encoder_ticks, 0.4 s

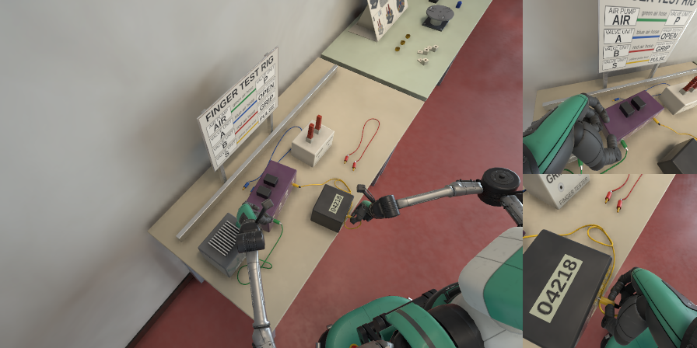R joints 85 26 -96 103 -123 73 -35, 483 41 35, 1 60 -80, 57 -66 -49, 0, tips 17 36 106, 19 56 108, 7 45 63, -10 43 56, -22 42 51. L joints 84 86 -68 101 -86 53 -125, 552 371 251, 18 -61 -77, -90 -43 13, 12, tips 17 -28 106, 17 -66 108, 7 -44 74, -10 -40 66, -21 -39 60. Torso joints 238. Base. Camera 129 508 1185, 51 -17 -85, -38 -92 -5
3020,2343,952,3215,648,2882,1650,0,17,36,106,19,56,108,7,45,63,-10,43,56,-22,42,51,3001,3026,1279,3195,1074,2649,624,12,17,-28,106,17,-66,108,7,-44,74,-10,-40,66,-21,-39,60,238,0,0,2048

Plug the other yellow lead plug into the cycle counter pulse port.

3042,2279,917,3199,582,2951,1693,0,22,60,90,25,32,89,7,44,63,-10,43,56,-21,42,51,3000,3024,1279,3191,1076,2649,621,11,17,-28,106,17,-66,108,7,-44,74,-10,-41,65,-21,-39,59,238,0,0,2048
